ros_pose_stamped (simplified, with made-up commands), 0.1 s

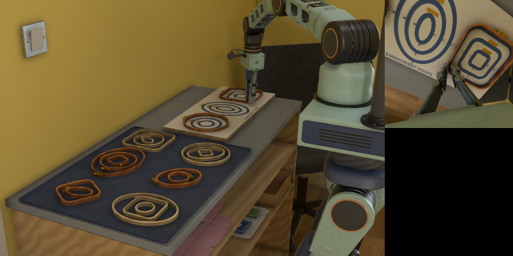R 466 -525 40, 0 -1 -100, 69 -72 0, 14. Base. Camera -181 1297 693, 41 -83 -38, -90 -44 0
pose: {position: {x: 0.4660, y: -0.5253, z: 0.0398}, orientation: {x: 0.928, y: 0.373, z: -0.002, w: 0.002}}
gripper: {position: 0.0138}
base: {forward: 0.0000, left: 0.0000, turn_left: 0.000}

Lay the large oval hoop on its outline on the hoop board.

pose: {position: {x: 0.4659, y: -0.5244, z: 0.0508}, orientation: {x: 0.927, y: 0.375, z: -0.002, w: 0.002}}
